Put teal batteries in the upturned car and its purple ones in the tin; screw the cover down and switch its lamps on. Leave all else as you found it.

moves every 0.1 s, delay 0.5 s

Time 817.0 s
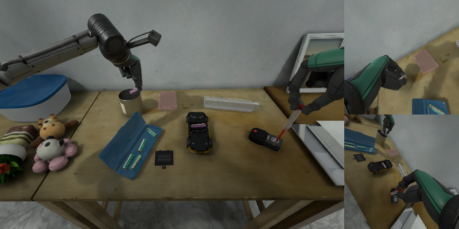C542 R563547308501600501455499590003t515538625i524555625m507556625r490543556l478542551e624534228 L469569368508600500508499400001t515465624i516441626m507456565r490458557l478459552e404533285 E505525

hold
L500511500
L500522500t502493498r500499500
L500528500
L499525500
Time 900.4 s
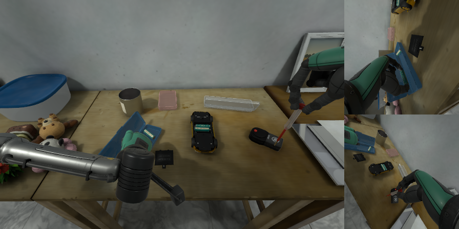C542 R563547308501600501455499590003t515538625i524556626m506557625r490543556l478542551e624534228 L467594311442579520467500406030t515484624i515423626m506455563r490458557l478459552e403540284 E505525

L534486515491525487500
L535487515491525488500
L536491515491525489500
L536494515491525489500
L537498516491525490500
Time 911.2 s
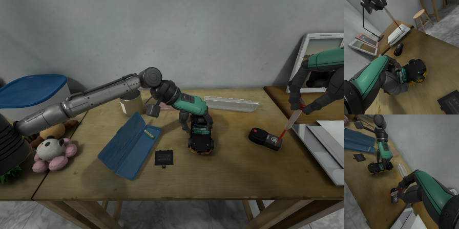C542 R563547308501600502455499590003t514538625i523555625m506556625r490543556l478542551e624534228 L518591332516599499402516507028t515480624i515417625m506456572r490459563l479461557e418550290 E505525

Lt500503501i500503500m500501507r500501505l500500504
Lt500503501i500504500
Lt500501500i500501499r499500507l500500506
Lt500498500i500502500m500499502r500500502l500500502
Lt501500500i501500500r500500502l500500502
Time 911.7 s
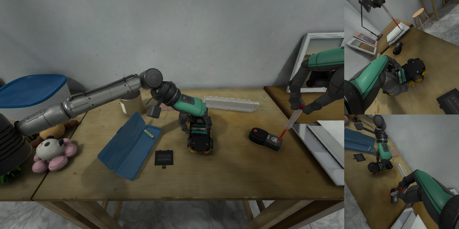C542 R563547308501600501455499590003t514538625i523555625m506556625r490543556l478542551e624534228 L517592332515599499401515507028t515481624i515420626m506456567r491459559l479461553e418550289 E505525

L500494500t500504500i500498500r500500501
L500479500t500506500i500497500
L496467496
L485470485499499502500e483483496
L473482474498499505500e471485490
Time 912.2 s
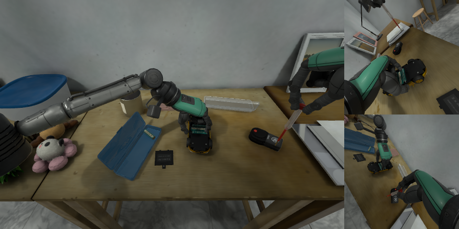C542 R563547308501600501455499590003t514538625i523555625m506556625r490543556l478542551e624534228 L517592332515599499401515507030t515484624i515420625m506457574r490460565l479461559e418550289 E505525

L464493467497498507500e465489484
Rt502511496i499493497 L460501463496498507500e463494480
L459504462496499507500e462494476
L462508465496499507500
L473518475
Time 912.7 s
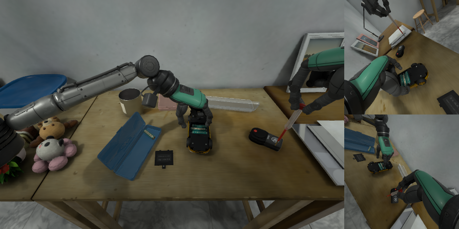C542 R563547308501600501455499590003t514538625i523555625m506556625r490543556l478542551e624534228 L515583330514599499401514507037t515489624i515417626m506456574r490460566l479461560e415545289 E505525

L485524485498500503500
L494518494
hold
L500500500
hold
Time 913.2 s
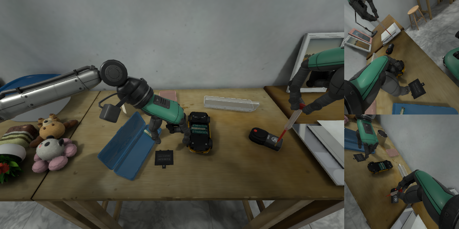C542 R563547308501600501455499590002t514538624i524555625m506556625r490543556l478542551e624534228 L495582313502600495400503503038t515489624i515417626m506456574r490460566l479461560e397541279 E505525

hold
Lt500501500i500498500
L500500500t500507501i500492501
Lt500515500i500484500
Lt500519499i500482498
Lt500515498i500487497
